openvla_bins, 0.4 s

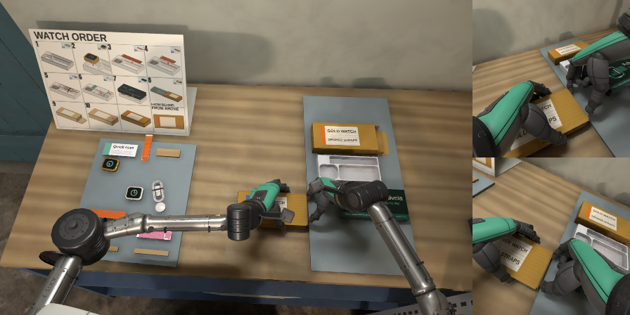R 195 132 909, -32 67 67, 1 -70 71, 34, tips 15 13 125, 13 81 125, 6 44 74, -10 40 66, -21 39 59. L 128 134 921, 49 46 74, -13 88 -46, 85, tips 15 7 124, 21 -93 126, 4 -92 126, -12 -91 122, -28 -98 106. Base. Camera 907, -2 -47 -88

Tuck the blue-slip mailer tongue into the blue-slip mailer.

126 128 128 125 123 119 88 128 128 128 129 127 128 128 128 128 128 128 128 128 128 128 128 128 128 128 128 128 185 128 128 128 128 128 128 128 128 128 128 128 128 128 128 128 128 128 128
